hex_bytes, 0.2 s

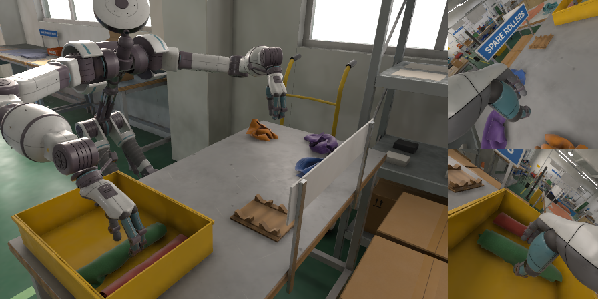R -247 565 658, 10 99 -8, 76 -13 -63, 68, tips 21 13 153, 30 101 155, 6 102 155. L 220 451 1345, 0 100 0, -28 0 96, 30, tips 21 -33 153, 29 -83 155, 6 -83 155. Base. Camera 1465, 0 42 91, 100 -1 0

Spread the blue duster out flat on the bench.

81282566F86D8068006FC800800800800800800800800800800800800800800800BEB800800800800800800800800800800800800
